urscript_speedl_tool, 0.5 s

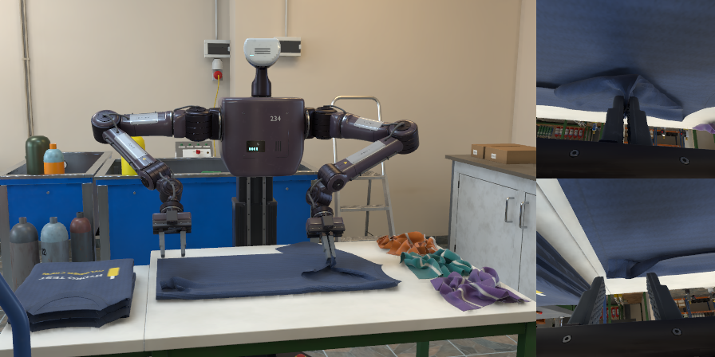R -269 464 1561, 13 72 -69, 98 0 18, 45. L 188 494 1633, 12 73 -68, 98 0 18, 4. Base. Camera 1349, 0 16 99, 100 0 0

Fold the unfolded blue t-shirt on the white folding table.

speedl(in_tool([0.000, 0.001, 0.000, 0.00, 0.00, 0.00]), a=5) # right
rq_move(150) # right
speedl(in_tool([0.012, 0.003, 0.002, -0.01, -0.07, 0.00]), a=5) # left
rq_move(211) # left
set_base([0.000, 0.000, 0.000])
